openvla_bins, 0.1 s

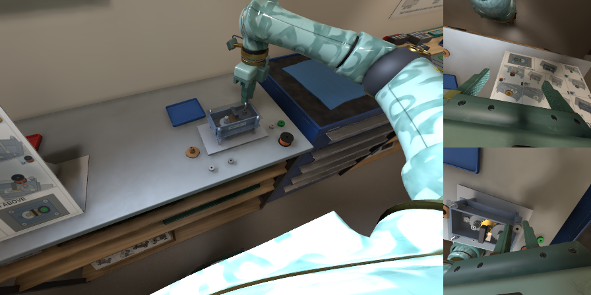R 84 -164 541, 0 57 82, 60 -66 46, 25. L -422 26 192, 1 57 82, -94 29 -19, 110. Base. Head -21 55. Camera 1278, 0 -57 -82

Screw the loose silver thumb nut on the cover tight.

128 128 128 127 107 96 57 128 128 128 128 128 128 255 128 128 128 128 128
